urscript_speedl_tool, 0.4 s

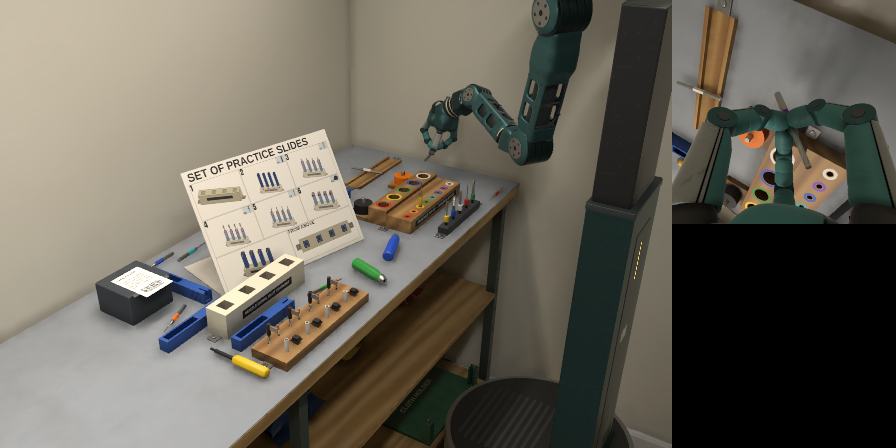R 274 826 2066, -23 94 27, 69 35 -63, 3, tips 0 -3 139, 11 6 137, -12 7 137. Base. Camera 922, -1 46 89, 100 2 0

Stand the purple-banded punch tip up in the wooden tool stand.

speedl(in_tool([-0.135, 0.064, -0.095, -0.59, -0.02, -1.01]), a=5)
rq_move(255)
set_thumb([0.000, 0.000, 0.002])
set_index([-0.009, -0.001, -0.006])
set_middle([0.007, -0.001, -0.007])
set_base([0.000, 0.000, 0.000])
